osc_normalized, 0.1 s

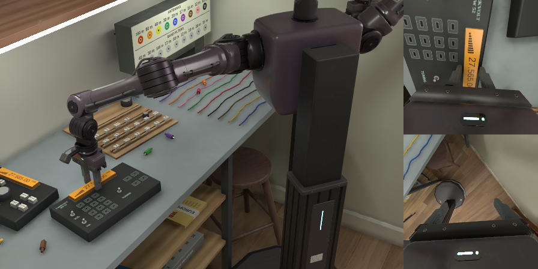R 326 -393 329, 0 0 -100, 0 -100 0, 110. L 94 694 57, 0 1 -100, 84 54 1, 41. Base. Camera -1244 736 1038, 81 -25 -53, -31 -95 -3

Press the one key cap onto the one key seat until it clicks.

[0.000, 0.000, 0.000, 0.000, 0.000, 0.000, -1.00, 0.002, -0.003, 0.029, 0.000, 0.000, 0.000, 0.25, 0.000, 0.000, 0.000]
